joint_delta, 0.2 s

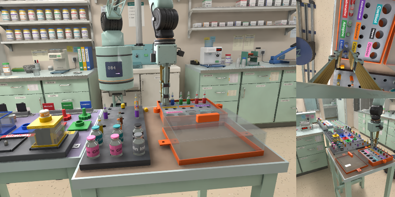R joints -21 55 101 0 24 -68, 767 279 60, 0 0 -100, 100 -1 0, 27. Torso joints 264. Base. Camera 1572 137 306, -96 8 -29, 9 100 -3

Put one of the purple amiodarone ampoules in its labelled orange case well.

R500479503500518500500 B500500500
